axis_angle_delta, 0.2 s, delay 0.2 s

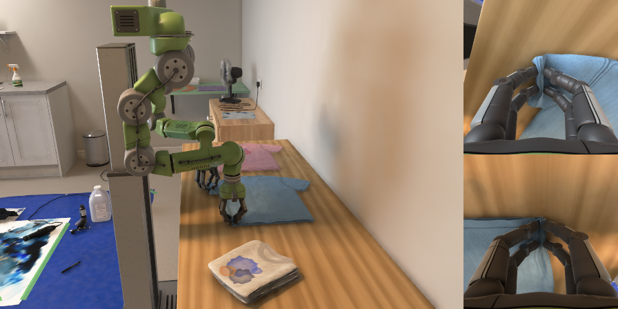R 260 -176 16, 1 0 -100, -100 1 -1, 5, tips 19 -10 147, 18 11 147, -18 11 147, -18 -11 146. L 184 110 16, 1 0 -100, 85 53 1, 5, tips 18 10 146, 18 -10 147, -18 -10 147, -18 12 146. Base. Camera 117 -1347 688, 11 93 -34, 99 -12 -1

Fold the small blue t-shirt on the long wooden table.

right position: 0.0 -0.1 -0.3; rotation: 0.22 0.96 -0.18 0.4; gripper: 0.0; thumb: 0.0 0.2 0.1; index: 0.0 -0.7 0.0; middle: 0.0 -0.9 -0.1; ring: 0.0 0.9 0.0
left position: 0.1 0.1 -0.2; rotation: -0.37 0.92 0.12 0.3; gripper: 0.0; thumb: 0.0 -0.2 0.0; index: 0.0 0.5 -0.1; middle: 0.0 0.9 0.0; ring: 0.0 -0.8 0.0
base: 0.0 0.0 0.0
